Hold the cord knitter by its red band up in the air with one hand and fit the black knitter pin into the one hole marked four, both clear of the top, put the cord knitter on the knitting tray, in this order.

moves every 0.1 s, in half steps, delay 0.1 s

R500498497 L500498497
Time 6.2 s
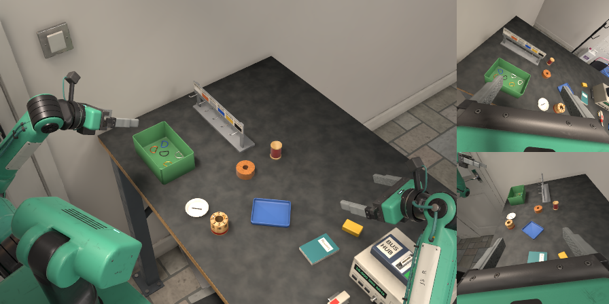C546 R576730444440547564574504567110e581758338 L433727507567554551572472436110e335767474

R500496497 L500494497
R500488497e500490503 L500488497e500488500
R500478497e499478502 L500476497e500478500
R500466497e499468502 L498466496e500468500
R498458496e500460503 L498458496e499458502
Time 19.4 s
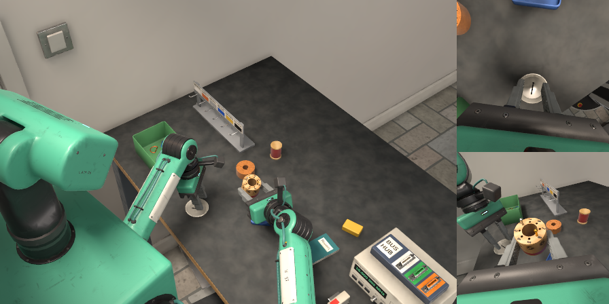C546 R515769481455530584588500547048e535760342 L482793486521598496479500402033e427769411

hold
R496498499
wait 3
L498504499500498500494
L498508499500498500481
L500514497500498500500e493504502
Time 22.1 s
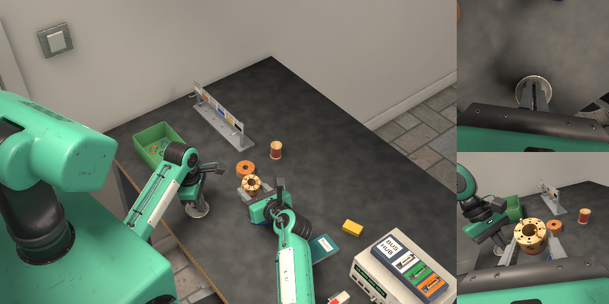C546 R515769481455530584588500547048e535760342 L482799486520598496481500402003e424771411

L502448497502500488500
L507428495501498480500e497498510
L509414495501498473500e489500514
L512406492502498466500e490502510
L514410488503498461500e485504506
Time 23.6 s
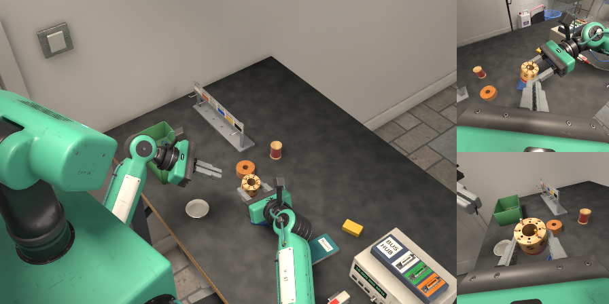C546 R514769481455530584588500547048e535760342 L497751476588547502494516402003e415773403

L541482484504498460500e467506474
L541486487502496458500e478502470
L541494490502496458500e487500474
L545498492504498460500e486502486
L542504495503498464500e494500495
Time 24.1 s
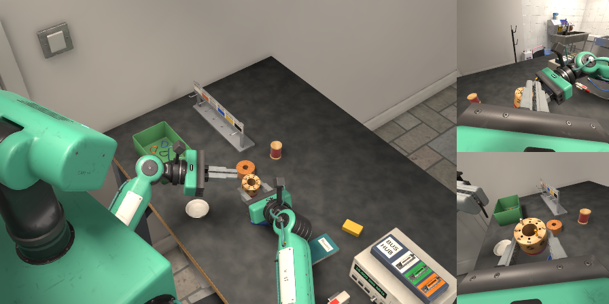C546 R514769481455530584588500547048e535760342 L509748472599512505502519402003e409774395

L534506499501498470500
L524506501500498477500
L514502501501500486500
L506500499
hold
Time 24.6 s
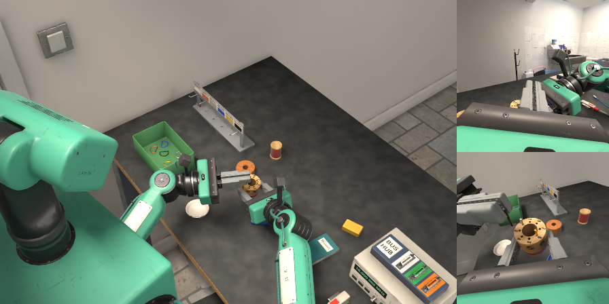C546 R515769481455530584588500547048e535760342 L516749472599492506507519402003e410773393

hold
L498502499501500498500
L500506500501500496500
L502512501501502493500e498502506
L502516501499502492500e492502514
L500514503e484504518
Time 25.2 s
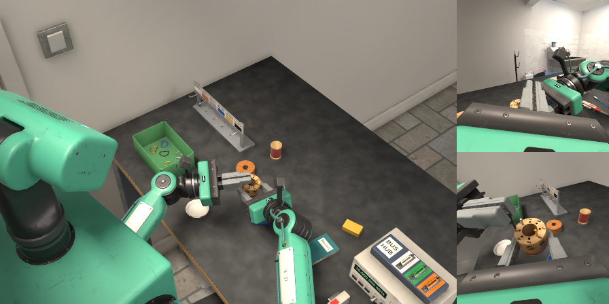C546 R515769481455530584588500547048e535760342 L516751473599489505507519402003e410773393

L499508502500500497500e484504518
L498502499e490502513
hold
hold
hold
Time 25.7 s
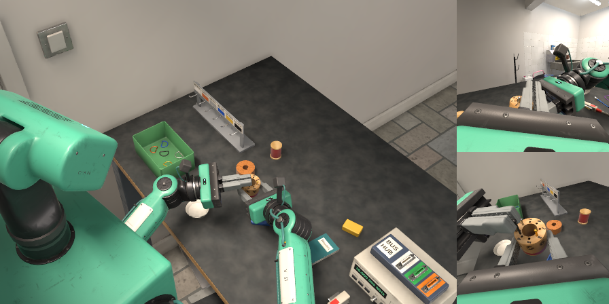C546 R515769481455530584588500547048e535760342 L516753473599486505508518402003e407774396

L498502499502500501500
L498506499
L497508500
L497506500
L497504500
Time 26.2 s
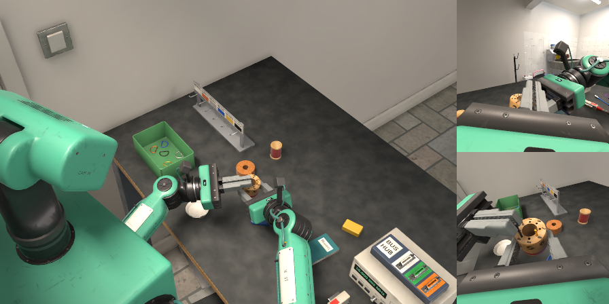C546 R515769481455530584588500547048e535760342 L516755473599487505507519402003e407774396

L497502500
L497504500
L497504500
hold
L498500499
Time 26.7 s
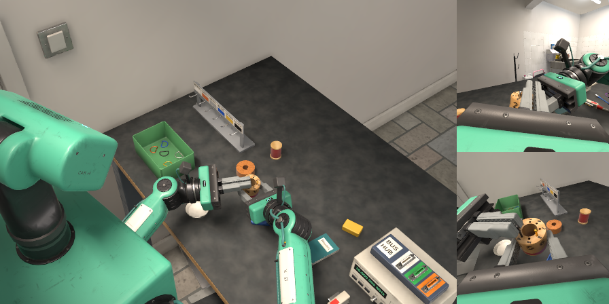C546 R514769481455531584588500547048e535760342 L516756474599486505507519402003e406774396

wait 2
L498502499499500504500
L498506499499498507500
L497510500498498512500
L497512500499498514500
L496516502
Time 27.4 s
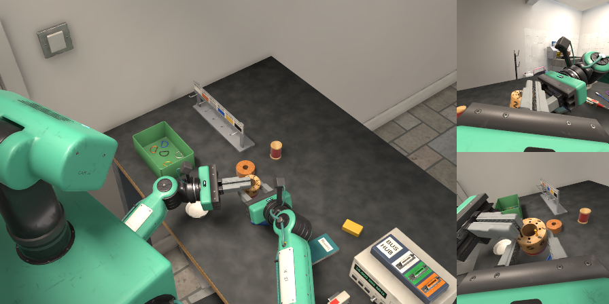C546 R515769481455531584588500547048e535760342 L516757474599490506507519402003e406774396

L496518502501498506500
L496518502
L497514500
L497512500
L498508499
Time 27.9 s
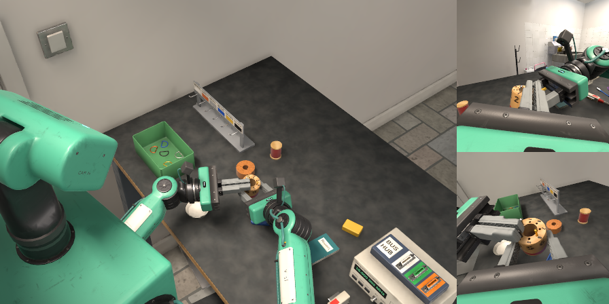C546 R515769481455531584588500547048e535760342 L516759475600494507508519402004e405774397

hold
hold
L498502499
L498498499
L500496497
L500496497
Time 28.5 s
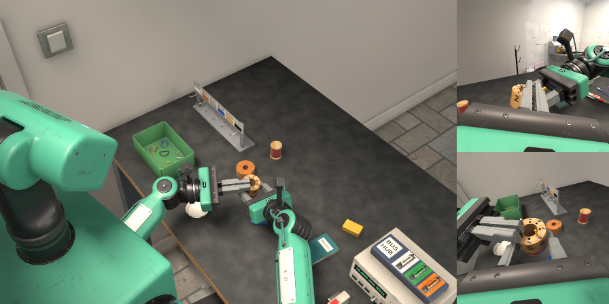C546 R515769481455530584588500547048e535760342 L516759475600494507508519402004e405774397

L500496497
hold
hold
L498498499500500500510
L498498499500500500508
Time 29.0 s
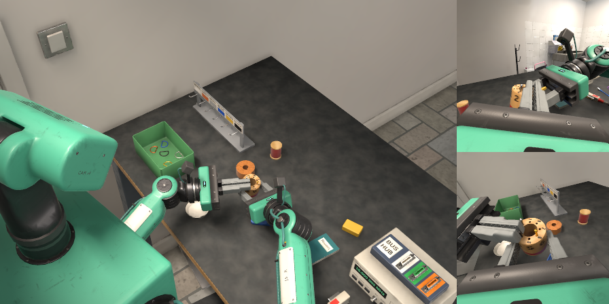C546 R515769481455530584588500547048e535760342 L516759474600495507508519402004e404774397

hold
hold
L495496496
L488492496
L472486493
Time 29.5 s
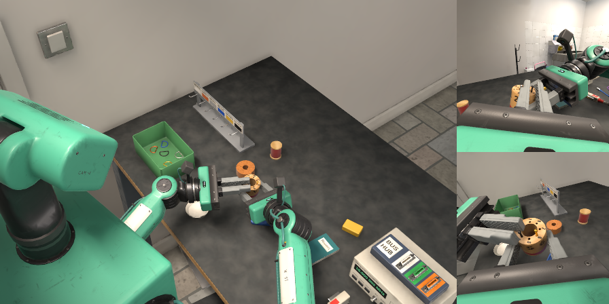C546 R515769481455530584588500547048e535760342 L515759474600495507508519402012e404774397

L452480493
L443482491
L449484490
L467490494
L485494496
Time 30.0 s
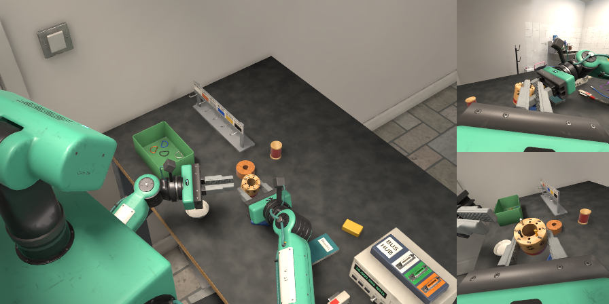C546 R514769481455530584588500547048e535760342 L504755473600495507508519402012e396774394

hold
hold
L498498499
R502498497500502500500 L496496499499500502500
R511500499498504499500 L493496502498498503500
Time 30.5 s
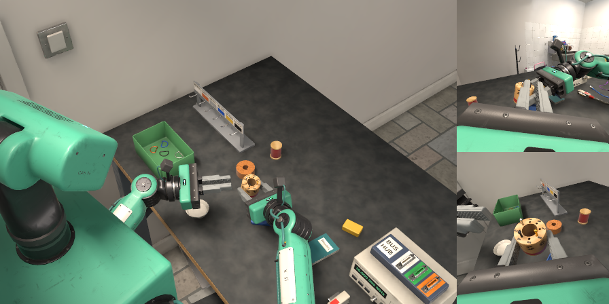C546 R515769481455530584588500547048e535760342 L503754473600495507508519402012e395774394

R526504500494510498500 L488496506495496509500
R542512502488516496500 L480496509492492514500
R549528503485522493500 L472494513489490520500
R552546503482526494500 L465492515486486524500
R544560502482528494500 L459490519483486528500
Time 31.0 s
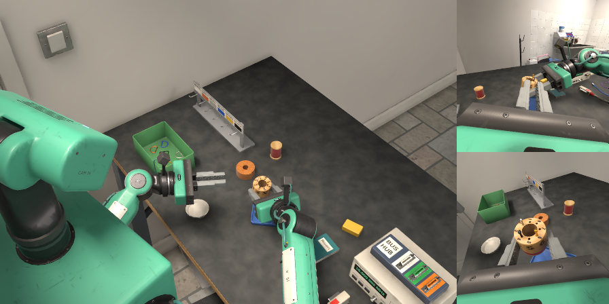C546 R524773482467539586594501535048e537759342 L499754475599508513511514402012e393774394

R533564500485526493500 L458490520483484528500
R520558501488522496500 L458492520485484529500
R511542499492516497500 L459492519483484528500
R505524497 L461492517484486526500
R500508497498504499500 L465492515487488523500
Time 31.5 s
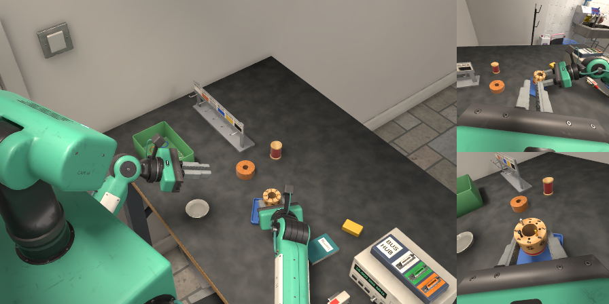C546 R531787482485549586599500517048e530762342 L488752481591534523523503403012e394775396

L474494510491490518500
L483496505493494512500
L490496503495496506500
hold
hold
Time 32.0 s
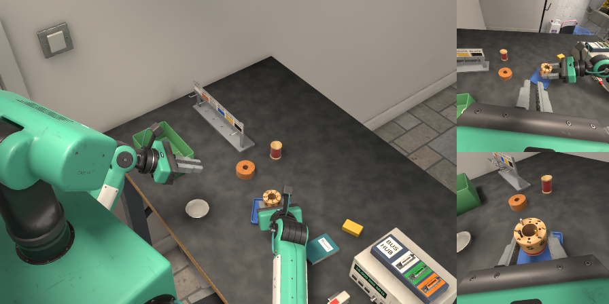C546 R531788482486550586599500516048e529762343 L483751483585547526529500404012e396775401

hold
R500506500
R500516500
R499526502
R499532502
R499530502
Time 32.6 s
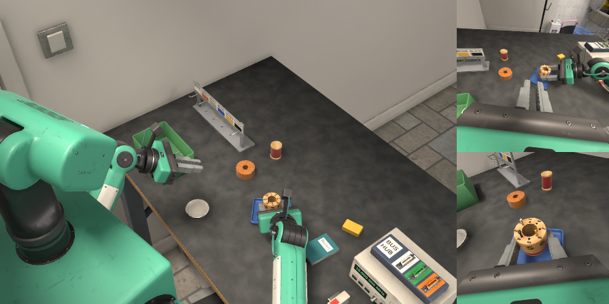C546 R531792483486550586599500516048e529762343 L483751483585547526529500404012e396775401

R498522499
R498512499
R498508496
hold
hold
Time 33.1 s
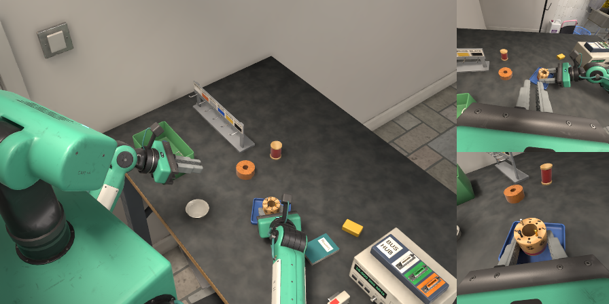C546 R531797483486550586599500516048e528763344 L483751483585547526529500404012e396775401

R498502499498498499510
R498502499498498499509
R500502497500500500500
hold
R500498497
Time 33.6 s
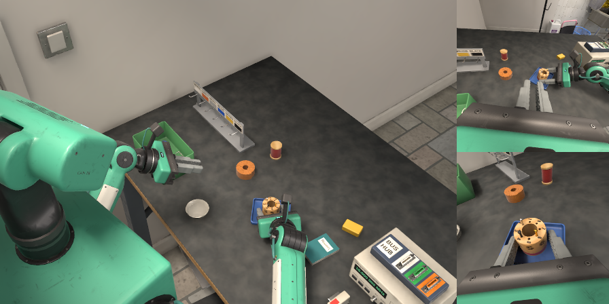C546 R531797483486550586599500517057e529762344 L483751483585547526529500404012e396775401

R499494494
R501486486
R503474477
R505460468500500500506
R507446459
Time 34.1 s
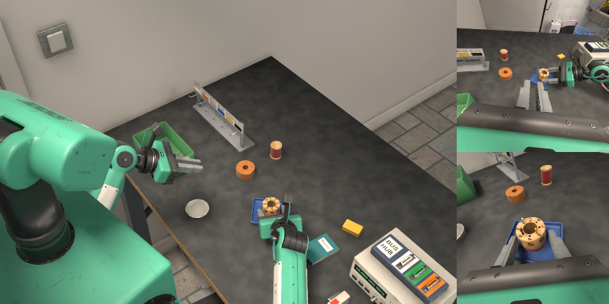C546 R531794480486550585599500517058e529763341 L483751483585547526529500404012e396775401

R509436451500500500508
R508430445
R509426446500500500506
R507430449
R505444458
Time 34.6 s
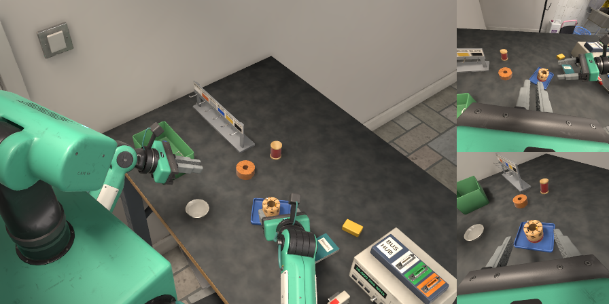C546 R533777467486550585599500516077e533763329 L483751483585547526529500404012e396775401

R504462472
R502478484 L498500499
hold
R498496499500500500503
hold
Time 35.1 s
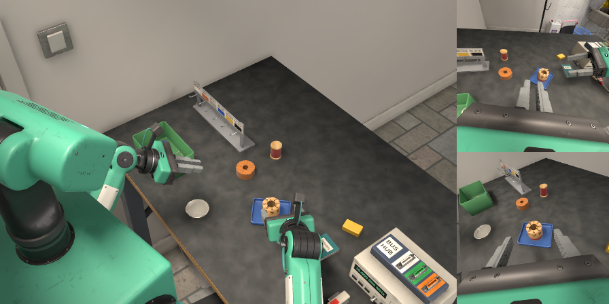C546 R534770462486550585599500516077e536762324 L483751483585547526529500404012e396775401

hold
hold
hold
hold
hold
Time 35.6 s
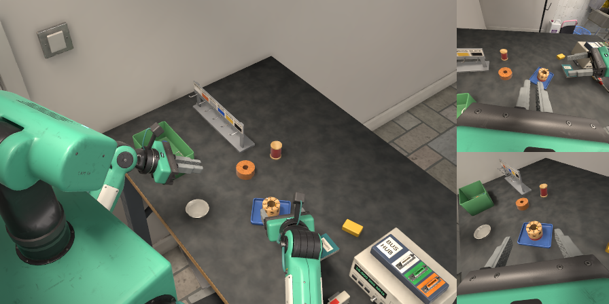C546 R534770462486550585599500516080e536762324 L483751483585547526529500404012e396775401

hold
hold
hold
hold
hold
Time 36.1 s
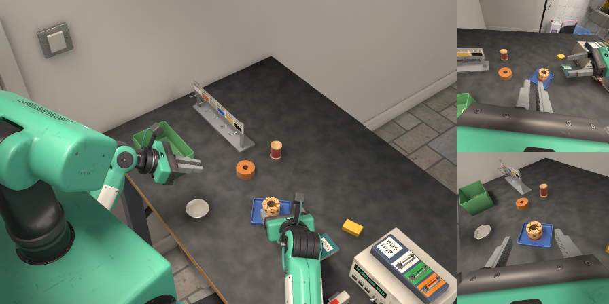C546 R534770462486550585599500516080e536762324 L483751483585547526529500404012e396775401

done
